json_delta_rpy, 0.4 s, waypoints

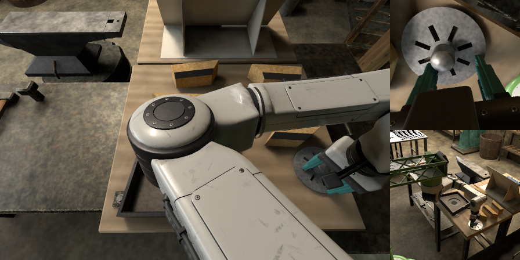R 645 -88 884, 0 1 -100, -73 -68 -1, 60. Base. Head 6 62. Camera 506 202 1323, 47 5 -88, 11 -99 0

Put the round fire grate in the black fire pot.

{"arm": {"position": {"x": -0.4, "y": 0.2, "z": 0.1}, "rotation": {"roll": -0.1, "pitch": 0.2, "yaw": 0.3}, "grip": 0.21}, "base": {"forward": 0.3, "left": 0.1, "turn_left": 0.0}, "head": {"pan": 0.0, "tilt": -0.1}}
